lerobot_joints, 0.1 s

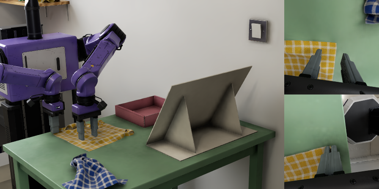R joints 105 33 67 133 -65 -84 31, 309 -65 19, 0 0 -100, -100 -1 0, 2. L joints 112 -2 56 69 -31 -82 -99, 538 -41 59, 0 0 -100, 1 -100 0, 44. Torso joints 663. Base. Camera 1954 -828 685, -77 57 -28, 60 80 -3
{"right_j1.pos": 105.5, "right_j2.pos": 33.4, "right_j3.pos": 67.5, "right_j4.pos": 133.2, "right_j5.pos": -65.1, "right_j6.pos": -84.5, "right_j7.pos": 31.1, "right_grip.pos": 2, "left_j1.pos": 112.0, "left_j2.pos": -1.8, "left_j3.pos": 55.8, "left_j4.pos": 68.6, "left_j5.pos": -30.9, "left_j6.pos": -81.7, "left_j7.pos": -99.5, "left_grip.pos": 47, "t1.pos": 662.8, "forward.pos": 0.0, "left.pos": 0.0, "turn_left.pos": 0.0}

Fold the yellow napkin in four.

{"right_j1.pos": 105.5, "right_j2.pos": 33.5, "right_j3.pos": 67.5, "right_j4.pos": 133.2, "right_j5.pos": -65.1, "right_j6.pos": -84.5, "right_j7.pos": 31.1, "right_grip.pos": 0, "left_j1.pos": 112.1, "left_j2.pos": -2.1, "left_j3.pos": 55.4, "left_j4.pos": 68.8, "left_j5.pos": -31.4, "left_j6.pos": -81.1, "left_j7.pos": -98.9, "left_grip.pos": 47, "t1.pos": 662.7, "forward.pos": 0.0, "left.pos": 0.0, "turn_left.pos": 0.0}
